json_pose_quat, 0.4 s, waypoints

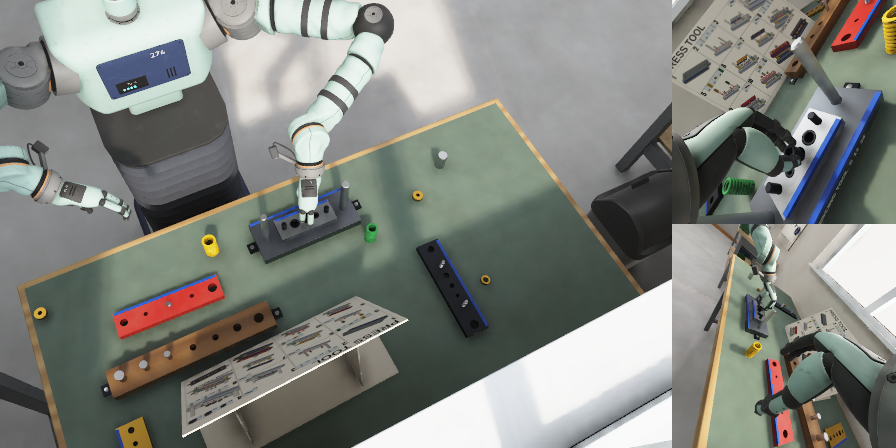R 380 -181 201, 4 16 -99, 58 80 16, 69, tips 12 -2 104, 20 80 106, 6 81 105. L 489 208 63, 0 -1 -100, -94 34 0, 12, tips 13 -25 104, 20 -49 106, 5 -51 105. Base. Camera 1042 -39 1229, -38 23 -89, 44 90 4
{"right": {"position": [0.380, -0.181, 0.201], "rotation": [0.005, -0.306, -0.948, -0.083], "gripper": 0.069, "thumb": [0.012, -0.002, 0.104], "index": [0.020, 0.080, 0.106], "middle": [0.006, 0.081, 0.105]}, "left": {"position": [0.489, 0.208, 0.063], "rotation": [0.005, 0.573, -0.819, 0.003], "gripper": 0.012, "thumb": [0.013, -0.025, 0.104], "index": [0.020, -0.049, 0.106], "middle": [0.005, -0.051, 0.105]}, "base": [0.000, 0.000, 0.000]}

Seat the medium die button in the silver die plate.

{"right": {"position": [0.380, -0.181, 0.202], "gripper": 0.070, "index": [0.020, 0.081, 0.106]}, "left": {"position": [0.489, 0.205, 0.063], "rotation": [-0.004, 0.573, -0.820, 0.006], "gripper": 0.000, "thumb": [0.015, -0.039, 0.100], "index": [0.018, -0.041, 0.103], "middle": [0.005, -0.043, 0.102]}}
